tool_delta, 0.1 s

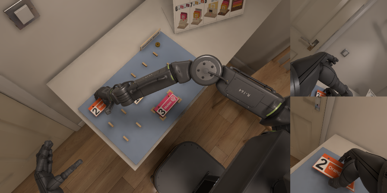R -168 835 260, -20 95 -22, -74 0 67, 33, tips 13 7 105, 13 69 105, 5 37 59, -8 34 53, -18 33 48. L -197 528 27, 46 -1 89, 89 -1 -46, 81, tips 13 10 103, 18 -89 104, 3 -89 105, -11 -90 102, -24 -88 86. Camera 868, 3 94 33, 100 -3 0

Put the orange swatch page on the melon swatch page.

R497486467500500500485t500504500i500496500m500500499r500500498l501500499 L500500500500500500500
